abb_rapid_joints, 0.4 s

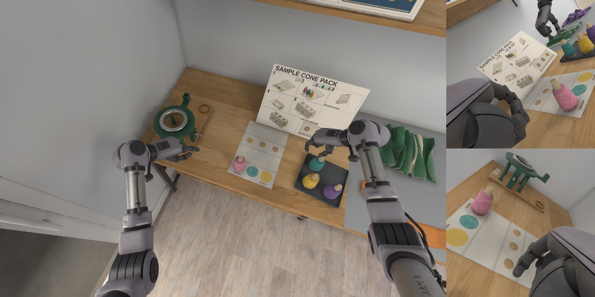R joints 23 34 72 63 -78 -59, 536 -451 157, 0 0 -100, 68 73 0, 24, tips 15 19 124, 23 73 125, 5 44 74, -11 40 66, -27 37 59. L joints 28 -4 76 47 -80 -65, 592 82 178, 12 -29 -95, -35 88 -31, 0, tips 33 -78 95, 26 -110 121, 5 -40 64, -11 -38 59, -27 -36 55. Torso joints 678. Base. Camera 224 -11 892, 47 -8 -88, -18 -98 0
T_ROB_R: MoveAbsJ [23.1,33.9,71.6,62.5,-77.6,-58.6], vmax, fine, tool0;
T_ROB_R: g_MoveTo 24.5;
T_ROB_R: Set_thumb [15.1,18.9,124.2];
T_ROB_R: Set_index [22.8,73.1,125.4];
T_ROB_R: Set_middle [5.0,43.6,74.4];
T_ROB_R: Set_ring [-11.3,39.8,66.2];
T_ROB_R: Set_little [-27.0,37.5,59.1];
T_ROB_L: MoveAbsJ [27.9,-3.6,76.4,46.6,-80.5,-65.1], vmax, fine, tool0;
T_ROB_L: g_MoveTo 0.0;
T_ROB_L: Set_thumb [33.0,-78.5,94.7];
T_ROB_L: Set_index [26.5,-110.4,121.1];
T_ROB_L: Set_middle [5.0,-40.3,63.5];
T_ROB_L: Set_ring [-11.2,-37.7,59.0];
T_ROB_L: Set_little [-26.9,-36.4,54.8];
Set_torso [677.8];
Set_base [0.0,0.0,0.0];

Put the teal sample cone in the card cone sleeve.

T_ROB_R: MoveAbsJ [26.7,37.1,58.6,66.6,-74.8,-67.4], vmax, fine, tool0;
T_ROB_R: g_MoveTo 24.3;
T_ROB_R: Set_thumb [15.3,18.6,124.1];
T_ROB_R: Set_index [22.9,73.1,125.3];
T_ROB_R: Set_middle [5.0,43.6,74.5];
T_ROB_R: Set_little [-27.3,37.4,58.8];
T_ROB_L: Set_thumb [33.5,-78.1,94.9];
T_ROB_L: Set_ring [-11.0,-37.8,58.9];
T_ROB_L: Set_little [-26.7,-35.6,55.1];
